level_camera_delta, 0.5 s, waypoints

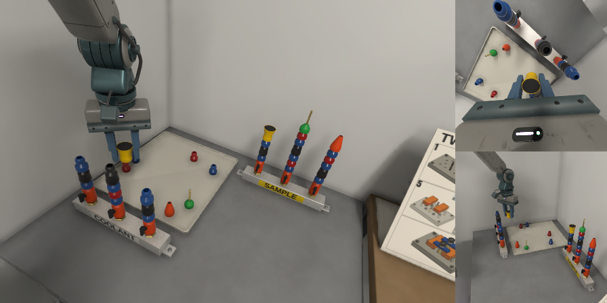R -175 348 418, 1 100 0, -95 1 -32, 32. Base. Camera 1335, 8 60 80, 99 -14 0

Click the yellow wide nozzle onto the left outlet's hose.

R420466473500507500490 B500500500
